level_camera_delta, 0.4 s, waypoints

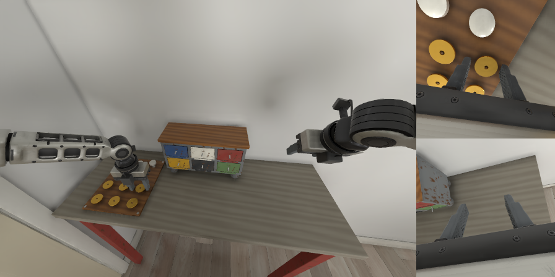R 282 291 306, 7 83 56, 99 0 -11, 62. L -271 498 323, 0 100 0, 100 0 2, 50. Base. Camera 527, 0 62 79, 100 0 0

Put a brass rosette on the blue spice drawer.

L500500500500499500478 B500500500
